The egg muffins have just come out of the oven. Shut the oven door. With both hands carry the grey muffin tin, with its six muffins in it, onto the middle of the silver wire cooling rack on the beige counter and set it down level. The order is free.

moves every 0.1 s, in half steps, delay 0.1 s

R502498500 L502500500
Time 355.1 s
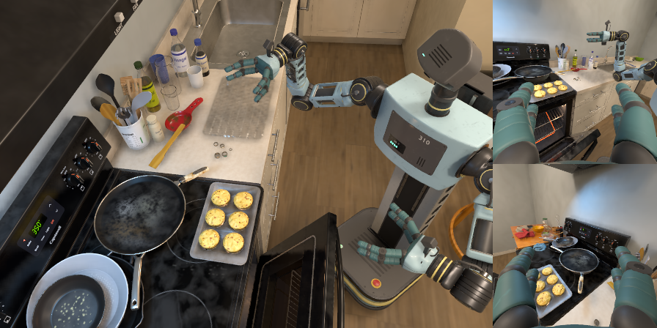C551 R483672471424512436435492575112t519434631i519566631m481566631r481434631e539737528 L564698356431510572572492569112t519566631i519434631m481434631r481566631e640751346

R502502500 L502504500
R504514501e500516500 L502514500e500516500
R504532501e500534500 L504530501e498532500
R504548501e500550500 L504548501e500548500
R502560500e504562497 L502560500e503558504
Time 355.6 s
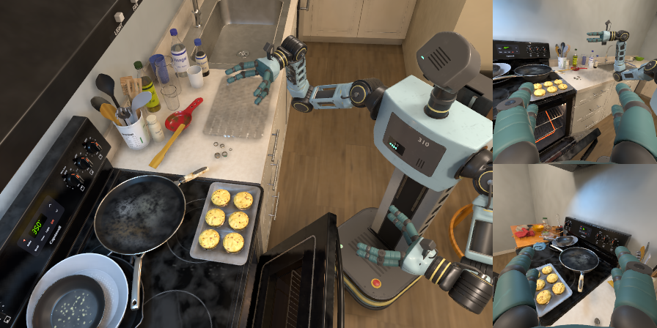C551 R483677471424512436435492575112t519434631i519566631m481566631r481434631e540742528 L564702356431511572572492569112t519566631i519434631m481434631r481566631e640755346

R502558500e504560497 L502560500e503556504
R502554500e502554498 L502554500e502552502
R504548501e500550500 L504548501e500550500
R504550501e500550500 L504550501e500550500
R504550501e500550500 L502550500e500550500
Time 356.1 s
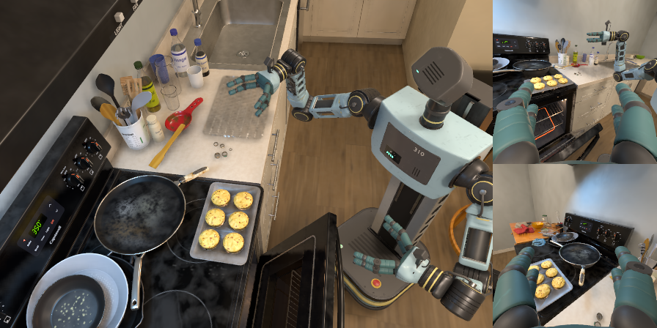C551 R483689471424512436435492575112t519434631i519566631m481566631r481434631e540754527 L564715356431510572572492569112t519566631i519434631m481434631r481566631e641767346

R502548500e500548502 L502548500e498550500
R502548500e498548502 L502548500e498550500
R502542500e496544503 L502542500e497548496
R502530500e493532505 L502532500e495538493
hold
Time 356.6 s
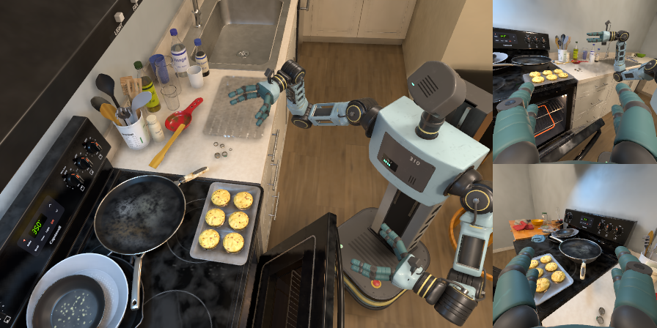C551 R482699471424512436435492575112t519434631i519566631m481566631r481434631e540764528 L564725355431510572572492569112t519566631i519434631m481434631r481566631e640777346

hold
R504500503
hold
hold
hold
R506496489498500498500t500509500i500491500m500491500r500509500 L502512502498498498500t500490500i500510500m500510500r500490500
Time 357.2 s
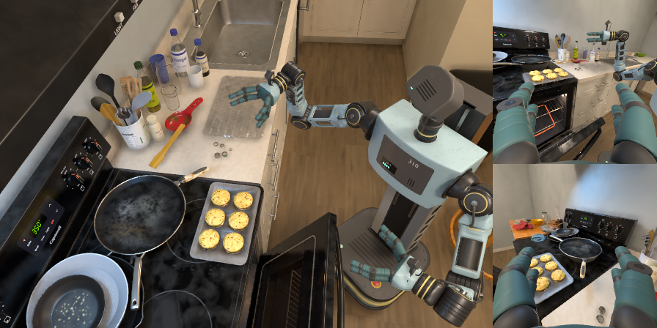C551 R483699472424512436435492575112t519434631i519566631m481566631r481434631e539765528 L564725355431510572572492569112t519566631i519434631m481434631r481566631e640778345

R512492473497502496500t500512500i500488500m500488500r500512500 L503530504497496496500t500488500i500512500m500512500r500488500
R521484446495502489500t500511500i500489500m500489500r500511500 L503560506493490491500t500489500i500511500m500511500r500489500
R529476419492502485500t500511499i500490499m500490499r500510499 L503590506490486487500t500489500i500511500m500511500r500489500
R536470398491504479500t500511500i500489500m500489500r500511500e470396526 L503616510486482482500t500489500i500511500m500511500r500489500
R539472390487504474500t500511500i500489500m500489500r500511500e471376520 L503634510485478480500t500489500i500511500m500511500r500489500
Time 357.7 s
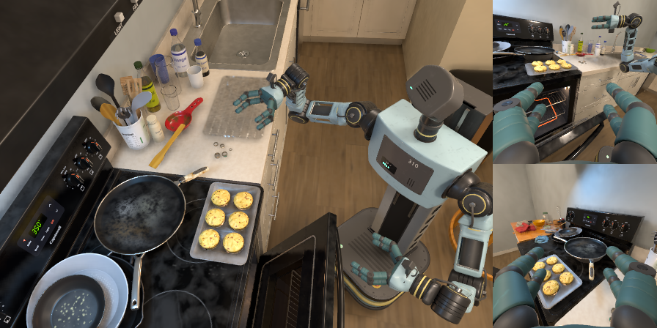C551 R486696459425516436436501576081t519452631i519550631m481550631r481450631e536753531 L563739357427519566565491575081t519548631i519450631m481450631r481550631e648784350

R531486407484506470500t500512500i500488500m500488500r500511500 L503644508485476478500t500489500i500511500m500511500r500489500
R517502432481508463500t500512500i500489500m500489500r500511500 L504650503483476476500t500489500i500511500m500511500r500489500e571536556
R499524466478508457500t500512500i500489500m500489500r500511500 L504652499481476475500t500489500i500511500m500511500r500489500e565528553
R483544492476508452500t500512500i500489500m500489500r500511500 L503654492481476475500t500488500i500511500m500511500r500489500e560522550
R472560514475510448500t500512500i500488500m500488500r500512500e512518514 L507652493481476475500t500488500i500512500m500512500r500488500e560516548
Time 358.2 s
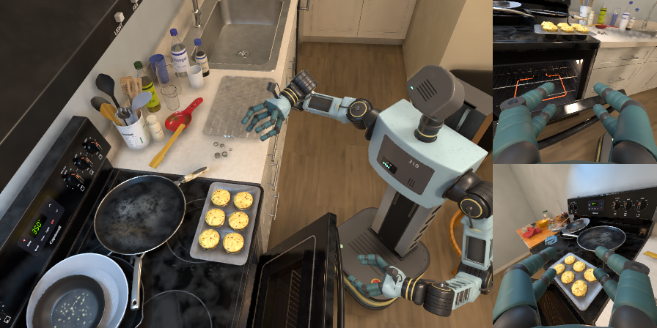C551 R489698445427528438445529578047t519470631i519534631m481534631r481466631e530741529 L563772356422539548549491587049t519531632i519466632m481466632r481534632e663791362

R468568528473510446500t500511500i500488500m500488500r500512500e519524523 L513650496481474473500t500488500i500512500m500512500r500488500e558512550
R465570534473512446500t500506500i500489500m500489500r500512500e520532519 L524648501481474473500t500494499i500512499m500512499r500489499e559508554
R463572533473512446500t500503500i500494500m500494500r500506500 L533648507483474476500t500496499i500506499m500506499r500494499e560506561
R461572533475512444500t500503499i500497499m500497499r500503499 L539644513483476476500t500497499i500503499m500503499r500496499e560502565
R463572533475512444500t500501500i500498500m500498500r500502500 L540640519483476478500t500492498i500510497m500510497r500489497e552500565
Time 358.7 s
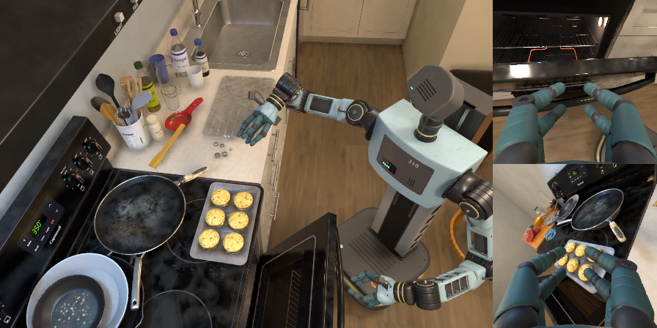C551 R481714452437543436469562572024t519481631i519521631m481521631r481479631e534748532 L568805356423558528531495595024t519519631i519479631m481479631r481521631e676793374

R463572533475512444500 L527628522485480480500t500499500i500504499m500504499r500496499e532502559
R463574533473512446500 L507616521488484484500t500493498i500513496m500513496r500488496e508508547
R463574533473512446500i500499500m500499500r500501500 L477592519493490489500t500504502i500497502m500497502r500503502e476514529
R462574531475512446500 L451568518497494494500t500504501e451520516
R464574525478510451500 L433534517499498496500e435522503
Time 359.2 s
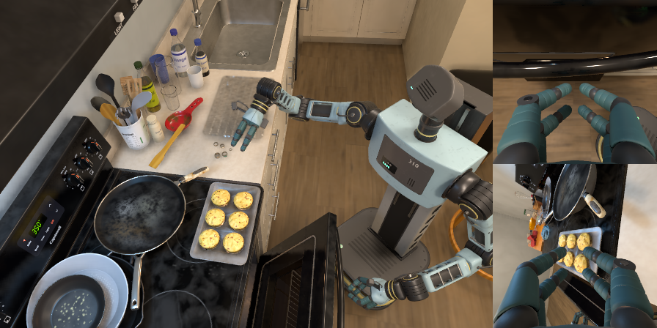C551 R473730459452553430505581558022t519481631i519519631m481519631r481481631e537758530 L567829360428567515520500598017t519517631i519484630m481484630r481515630e677795383

R469576518482510457500 L425508516499500496500e426520496
R475580505486508470500 L421480516499500496500r500502500e420518491
R479582493492504481500 L415460517499500496500i500498500m500499500e413514488
R482578485495502491500 L415448517497500494500e409508486
R486570482 L417444517497500494500e405502485
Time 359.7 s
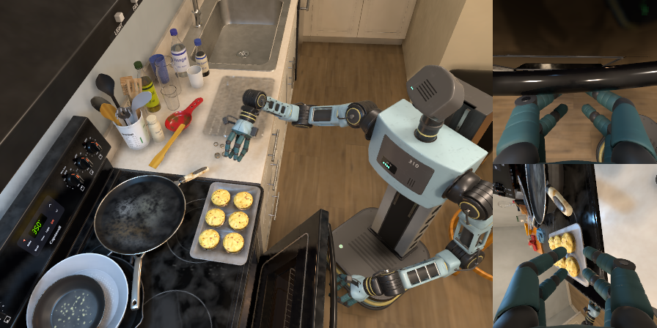C551 R467747459461556427526583549022t519481631i519519631m481519631r481481631e540766527 L550826364430570514519500598022t519519631i519481631m481481631r481519631e660799382

R492554483 L417444517499500494500e403498485
R498538488 L417448517499500494500i500499500e401492485
R499520492 L415452517499502494500e404486479
L417454517499502494500e410476464
L421458516499502494500e420468449
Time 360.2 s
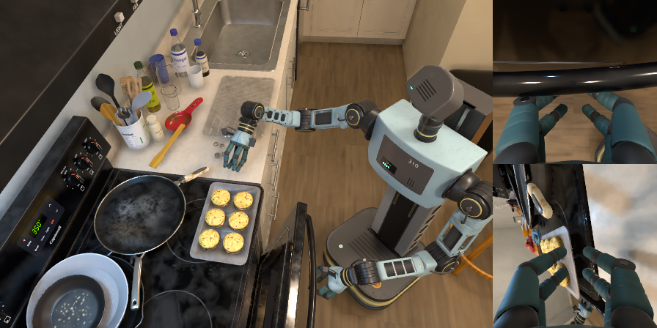C551 R465755457461556427526583549022t519481631i519519631m481519631r481481631e542770526 L532816367434574513519500598023t519519631i519480631m481481631r481519631e640797378

L427464514499500496500e428464452
L434470511499500496500e433462461
L440474512e438462467
L444478511498500498500e444462468
L448480509498500498500i500501500e447462471
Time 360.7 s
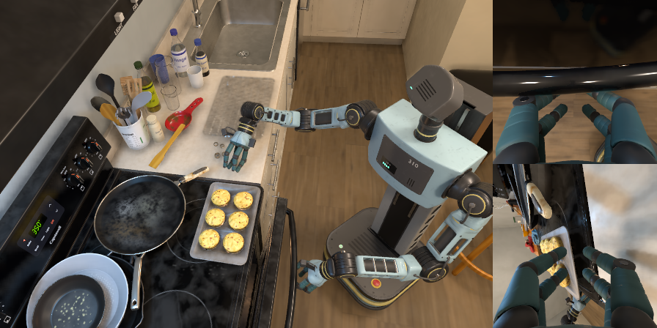C551 R465755457461555427526583549022t519481631i519519631m481519631r481481631e542770526 L517810370436576512519500598023t519519631i519480631m481481631r481519631e626789369

L455484508e450464481
L458486509501502496500
R504498501 L460486509e456468494
L460486509500500498500e457466490
L463488507
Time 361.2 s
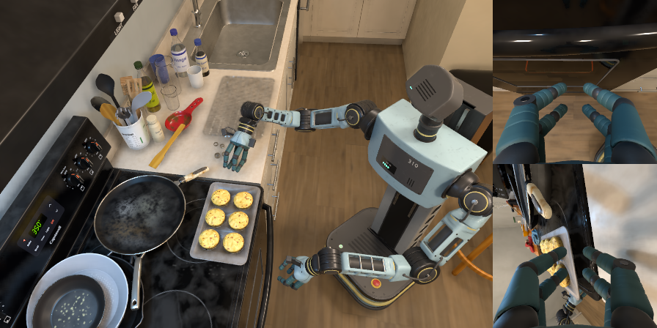C551 R465756457461555427526583549022t519481631i519519631m481519631r481481631e542770526 L507807372438578513520500598022t519519631i519481631m481481631r481519631e616782366

L469490506498500498500
L477492505
L483492504
hold
hold
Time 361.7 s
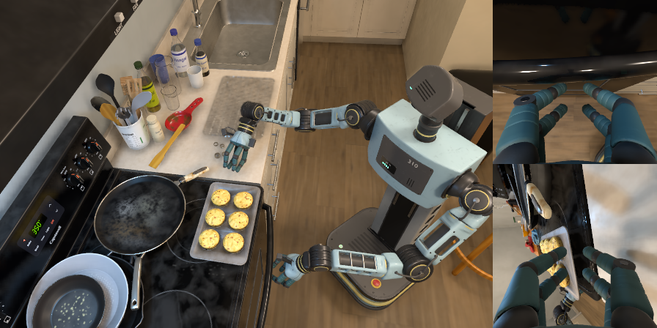C551 R465755457461555427526583549022t519481631i519519631m481519631r481481631e542770526 L501805373439579512520500598022t519519631i519481631m481481631r481519631e610778367

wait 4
R504496499 L504498499
R506496499
hold
hold
L504498501
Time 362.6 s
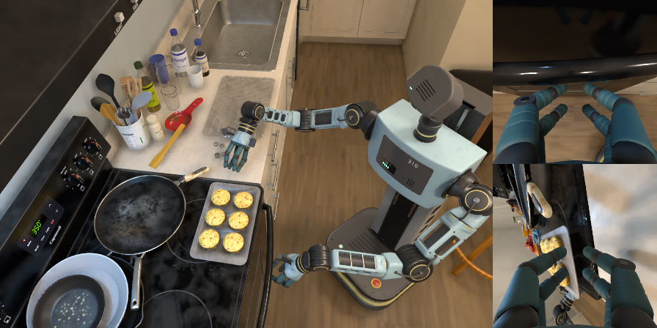C551 R465755457461555427526583549022t519481631i519519631m481519631r481481631e542770526 L502805373439578512520500598022t519519631i519481631m481481631r481519631e610778367

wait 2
L508492497504496501500
L515482494508492501500
L526464489516484500500
L534448486526476501500
L537428483536464503500
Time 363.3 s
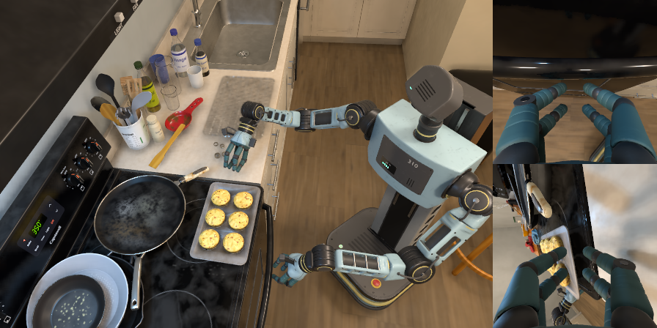C551 R465755457461555427526583549022t519481631i519519631m481519631r481481631e542770526 L505800372438577513512492599022t519519631i519481631m481481631r481519631e613779365

L533410478546456502500e512510502
L519396476554448503500e495500509
L505390476560444502500
L491386477562440502500e472474500
L481388477562438504500e466466495
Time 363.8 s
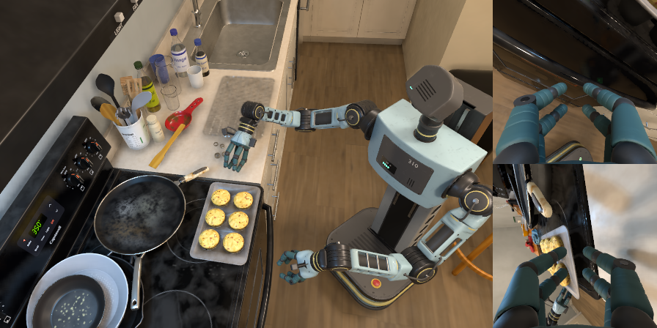C551 R465755457461555427526583549022t519481631i519519631m481519631r481481631e542770526 L508779367430570517476455586022t519519631i519481631m481481631r481519631e612779366

L473396478562438504500e465462489
L466406479564438505500e464462497
L458422482564440505500e467458492
L452438483560442504500e471456488
L453456486554448503500e477462489
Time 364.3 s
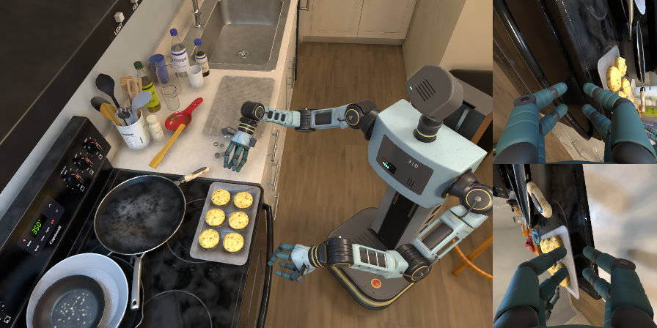C551 R465755457461555427526583549022t519481631i519519631m481519631r481481631e542770526 L499760363421560514448424539022t519519631i519481631m481481631r481519631e605770364

L459470488544456504500e481468489
L469482492532468504500e486478496
L480490495520478503500
L492494497512488502500
hold
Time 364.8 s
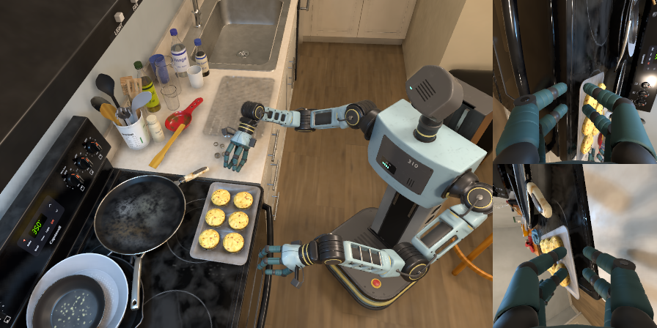C551 R465755457461555427526583549022t519481631i519519631m481519631r481481631e542770526 L493755361418556509444417507022t519519631i519481631m481481631r481519631e602766363

L502498498
hold
hold
R499502494 L498504502
R494508487 L490508503
R487518474 L477518503
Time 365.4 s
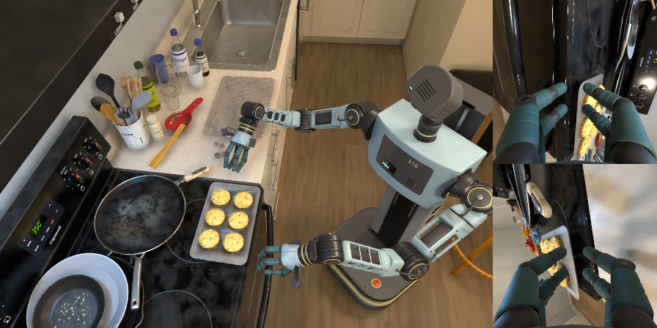C551 R465756456461556427526583549022t519481631i519519631m481519631r481481631e542770525 L492756361418556509444417506022t519519631i519481631m481481631r481519631e602765364

R481526463 L465526505e485482504
R478528457 L457528506e482472502
R478524455 L453524506e477466505
R479516459 L451516505
R483508463 L449508505
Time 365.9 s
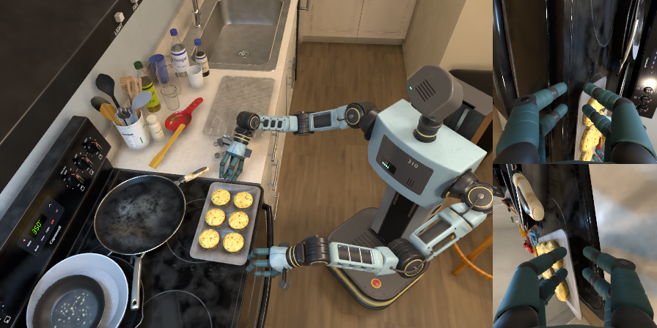C551 R460761447461556427526583549022t519481631i519519631m481519631r481481631e538770520 L482761362418556509444417506022t519519631i519481631m481481631r481519631e598760365

R484502466 L449502507
R486498468 L453500506e467434520
R489498474 L463498505e473440519
R494498481 L476498501e482454516
L490496501e488472511
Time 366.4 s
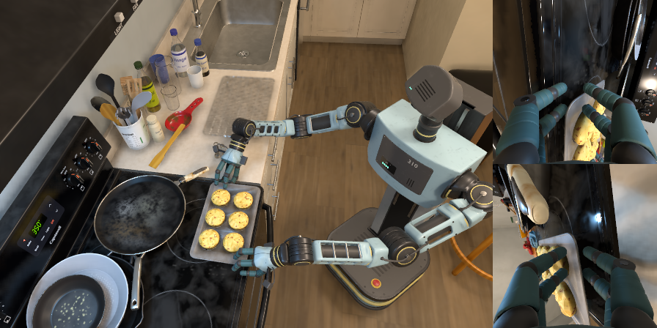C551 R456762441461556427526583549022t519481631i519519631m481519631r481481631e535769516 L472762363418556509444417506022t519519631i519481631m481481631r481519631e592748369

hold
hold
L504498501
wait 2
Rt500506500i500494500m500494500r500506500 Lt500496500i500504500m500506500r500495500
hold
Rt500506500i500494500m500494500r500506500 Lt500496500i500505500m500506500r500495500
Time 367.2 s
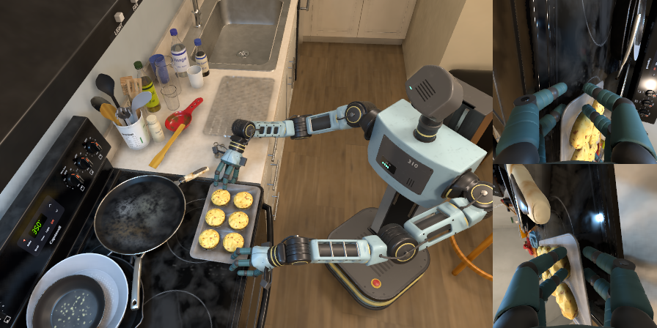C551 R456762441461555427526583549016t519484631i519517631m481517631r481483631e535769515 L471762364418556509444417506019t519517631i519483631m481483631r481517631e591747370

Rt500506500i500494500m500494500r500506500 Lt500496500i500505500m500506500r500495500
Rt500506500i500494500m500494500r500506500 Lt500496500i500504500m500506500r500495500
Rt500506500i500494500m500499500r500507500 Lt500496500i500505500m500501499r500495500
Rt500501499i500499499r500506499 Lt500496500i500505500m500499499r500495500
Rt500506497i500491496m500490496r500508496 Lt500496500i500505500r500497500
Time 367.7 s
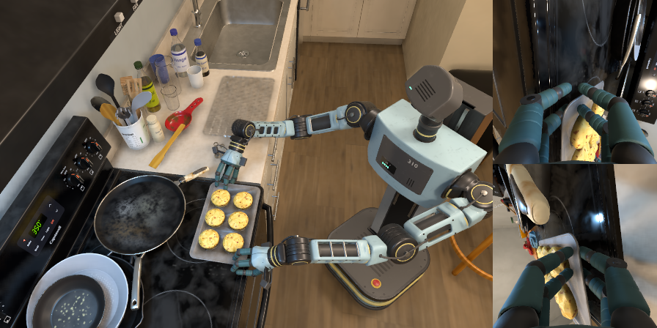C551 R456762441461555427526583549003t519491632i519511632m481512632r481491632e535769515 L471762364418556509444417506006t519511631i519489631m481488632r481510631e591747370

Rt500517491i500474486m500473486r500524486 Lt500496500i500505500r500501500
Rt500525484i500462473m500461473r500536473 Lt500496500i500504500r500501500
R502496500t500527482i500459468m500459468r500539469 L506498499500500502500t500498499i500503499m500504499r500495498
R502494500502500502500 L506494499497500504500t500490495i500516491m500518492r500481491
R504490501499500504500r500537470 L506486499497500506500t500487492i500521487m500523488r500476487e503502490
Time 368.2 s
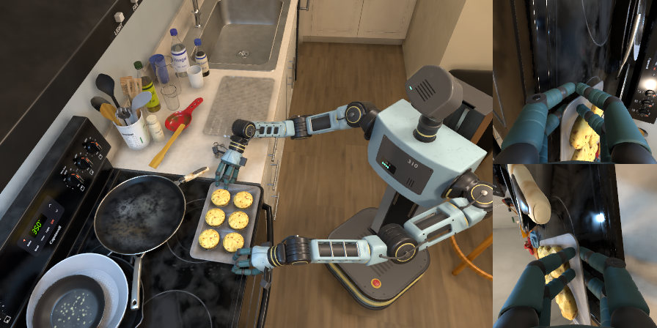C551 R456762441460554426525584548000t519495629i519508631m481509631r481494630e535770515 L471762364417556509445417506000t519507631i519494631m481488631r481509631e591748369

R504480501499500506500m500461469 L504474501497500508500t500494497i500511494m500512495r500488494e504496486
R504468501499500508500t500524484i500460467 L506460501497500508500t500501500i500501499m500503499r500497499
R504456501501500508500 L506450501497500508500
R506456501501500506500t500521486 L508450501497500506500
R506462501501500504500 L506458501
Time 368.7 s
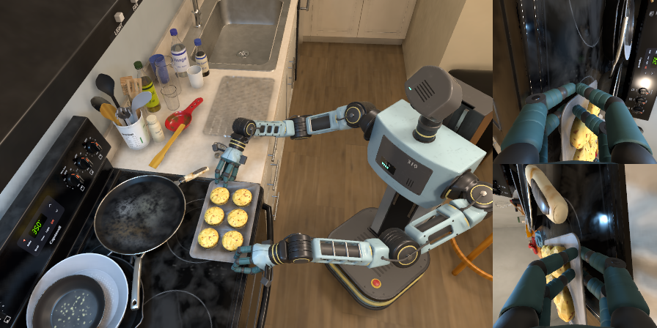C551 R456757441458551425522586546000t519498628i519510632m481507630r481494630e535769516 L471756364415552507449414508000t519508630i519494630m481486632r481504629e592747366

R504474501501500504500 L506472501500500502500
hold
R504492501504500503500
Rt500520487i500459465 L506494499
R506496501504500503500
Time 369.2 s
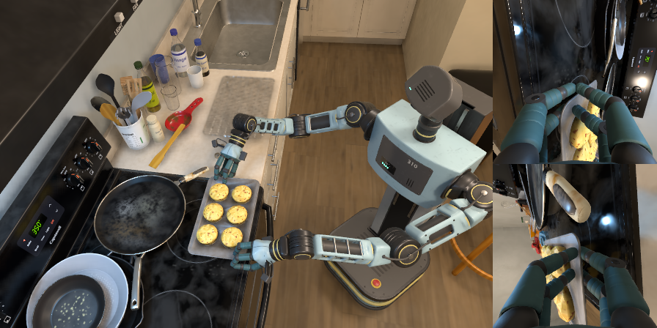C551 R456753441457550425521586546000t519498628i519510632m481507630r481494630e534768516 L471752364414551507450414509000t519508630i519494630m481485632r481503629e592746366

hold
R504496501 Lt500498500i500503499
R504490503 L506490503500500502500
R505482505 L507480505500502502500
R507466511503500504500 L509464511500502502500t500498499
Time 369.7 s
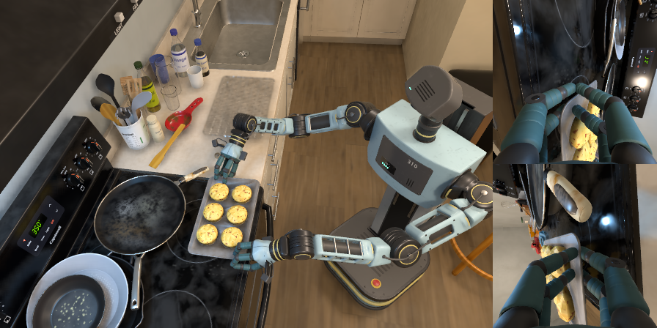C551 R456752441457550425521586546000t519497628i519510632m481507630r481494630e534767516 L471751364414550507450414509000t519507631i519494630m481485632r481503629e592746366

R509452519501500506500 L511446520499504504500
R512438534501498506500 L514432534497504504500
R516432549501498506500t500520488i500458464e496480514 L516426549497506504500
R519436569501500506500 L519432567497510504500
R523448586501500506500 L523444586497514504500
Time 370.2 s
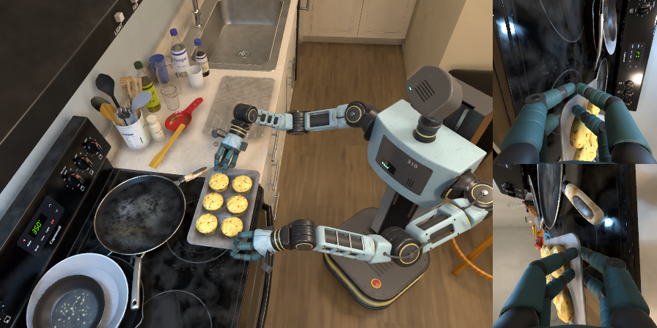C551 R457742447456549424518587545000t519498628i519510632m481507630r481494630e533764519 L472740370413548508453413512000t519507630i519494630m481485632r481503629e591742366

R526464606 L526462604498516502500
R528476621 L528474619498518500500
R531486629 L529484627498520498500e493500519
R533492632t500519489i500458463 L531490631498520498500e491494519
R532496634 L531494631498522498500e494490517
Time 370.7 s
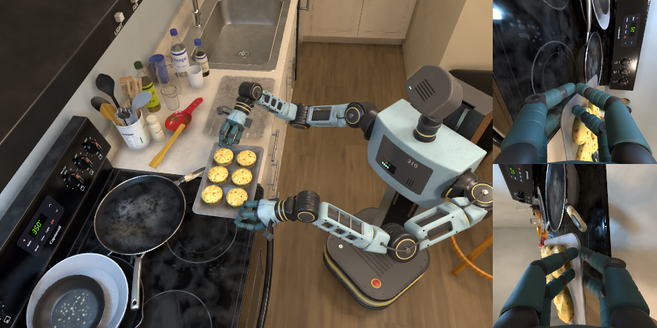C551 R462735471455547424517588544000t519498628i519510632m481507630r481494630e540765529 L477733394414548518455413519000t519507630i519494630m481485632r481503629e590743370

R532496634 L532496634500522498500e489486523
R532498634 L531498633500522498500e489480525
R532500634 L530500633498522498500e490478527
R533508632e524492531 L531504631498520500500e488474529
R531514627e533486543 L529514627498520498500e487480535
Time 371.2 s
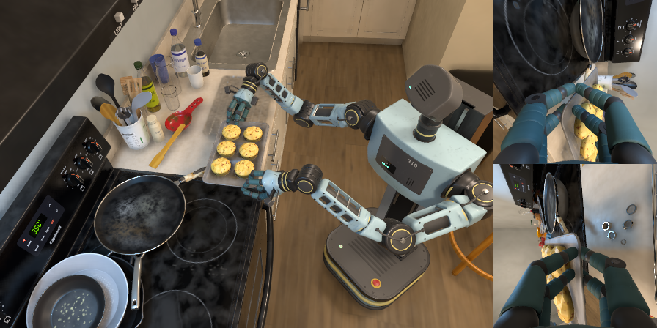C551 R469735500455547424517588544000t519498628i519510632m481507630r481494630e545766534 L482733423418549530458413527000t519507630i519494630m481485632r481503629e588740374

R530526621e544484550 L528524621498520498500e490480533
R529536615i500457462m500462469r500537471e546484549 L527536615500518498500e491490537
R528546609e548486545 L526546606500518498500e491492535
R527554600e549486541 L525554598500516498500e493498537
R524556590t500518490e540490532 L522556588498514498500e495504538
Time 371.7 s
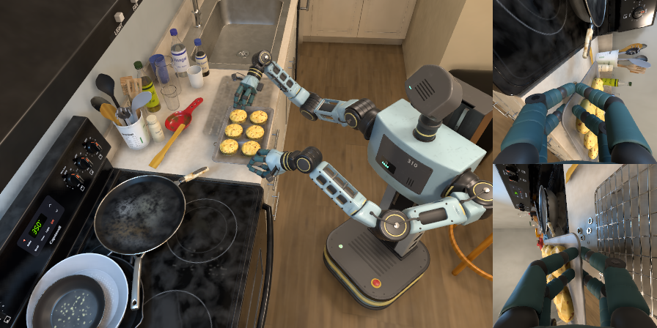C551 R474743526455547424517588544000t519498628i519510632m481507630r481494630e555764543 L487740449423550540461414533000t519507630i519494630m481485632r481503629e586737381

R522556578e533490525 L520556577498512500500
R518552561e525490522 L516552559500510498500
R514544544506498499500e518490515 L514548544501508496500
R510534528507500495500e509490511 L510540528503506494500e499508520
R508524515509500491500i500457461 L508534515505504491500e499492510
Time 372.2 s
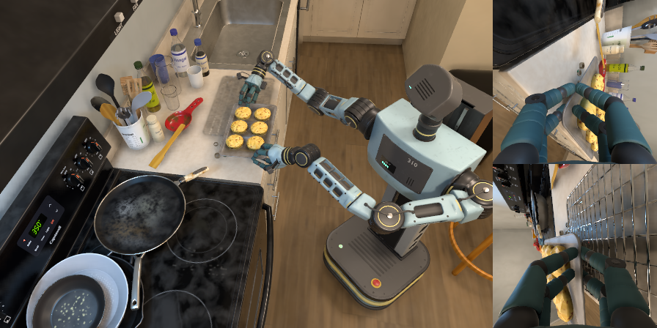C551 R477755540456548424517588545000t519498629i519510632m481507630r481493630e561763547 L490752464427551545463415537000t519507630i519494630m481485632r481503629e586740387

R505514507510500489500 L505524505506502487500e499482506
R504506503510500489500 L504516499506502487500e495474507
R504500501510498489500r500538470 L503510496506500487500e497470506
R502500500507498491500e497478510 L500508498503500490500e497474506
R502502500507498493500 L500504498e497482508
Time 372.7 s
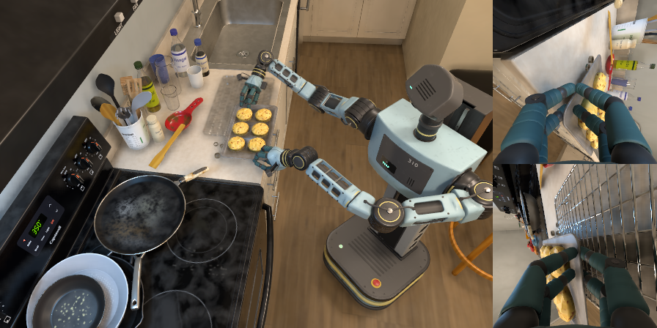C551 R478757542459554426524584548000t519497629i519509632m481508631r481494630e560760548 L491757465432555548457416533000t519507630i519494630m481487631r481505630e585736388

R502502500 L502500498501500496500e497492508
L502500498e499496504
hold
hold
Ri500457460m500461468r500537470
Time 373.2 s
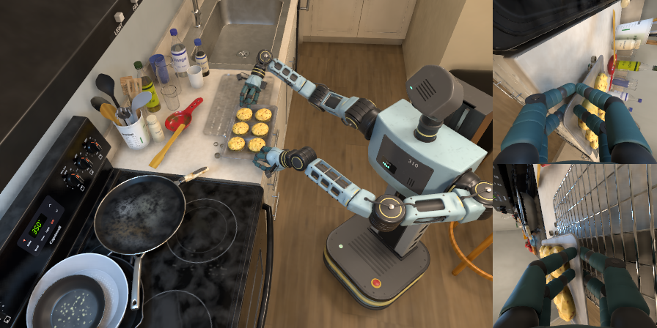C551 R478757542459555427524584549000t519496629i519509631m481508631r481494630e561760549 L491757465433556549455417533000t519507630i519494630m481487631r481505630e585734388

R502504500t499514493i500462468m500467475r500531478 Lt500500499i500502499m500504498r500499500
R502506500t499510497i500466475m500472482r500525485 Lt500504500i500497500m500501499r500504501
R502508500t500507497i500470479m500476485r500521488 Lt500508501i500491501m500497500r500510502
R502508498t500507498i500473483m500479488r500518490 Lt500509501i500490501m500496500r500511501
R502506498t500506498i500476485m500480489r500516492 L504498497r500509501
R504504501503500496500t500506499i500478487m500482490r500515493 L509498493t500503500r500505500
